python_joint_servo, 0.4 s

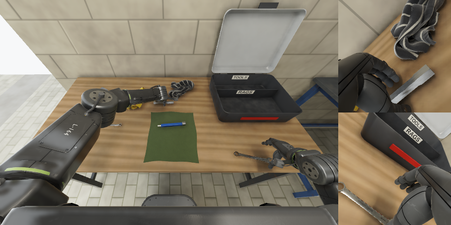R joints -45 37 39 140 39 -70 22, 306 -405 102, 0 0 -100, 97 -24 0, 81, tips 13 -10 103, 18 89 104, 3 90 105, -11 90 102, -24 88 86. L joints 76 5 -114 50 49 -41 77, 678 28 21, 7 0 -100, -100 0 -7, 39, tips 13 -14 105, 18 -65 106, 3 -65 105, -11 -66 102, -23 -68 92. Torso joints 768. Base. Head 0 52. Camera 128 -2 611, 61 0 -79, 0 -100 0
right.servo_j([-0.785, 0.641, 0.675, 2.438, 0.677, -1.216, 0.391])
right.gripper.move(0.081)
right.move_thumb(0.013, -0.010, 0.103)
right.move_index(0.018, 0.089, 0.104)
right.move_middle(0.003, 0.090, 0.105)
right.move_ring(-0.011, 0.090, 0.102)
right.move_little(-0.024, 0.088, 0.086)
left.servo_j([1.334, 0.084, -1.984, 0.867, 0.859, -0.724, 1.336])
left.gripper.move(0.039)
left.move_thumb(0.013, -0.014, 0.105)
left.move_index(0.018, -0.065, 0.106)
left.move_middle(0.003, -0.065, 0.105)
left.move_ring(-0.011, -0.066, 0.102)
left.move_little(-0.023, -0.068, 0.092)
torso.move(0.768)
base.move(0.000, 0.000, 0.000)
head.move(0.000, 0.907)

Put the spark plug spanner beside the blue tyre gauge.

right.servo_j([-0.783, 0.642, 0.673, 2.437, 0.677, -1.217, 0.392])
left.servo_j([1.299, 0.060, -1.983, 0.805, 0.855, -0.695, 1.321])
left.move_thumb(0.013, -0.013, 0.105)
left.move_index(0.017, -0.066, 0.106)
left.move_middle(0.003, -0.066, 0.105)
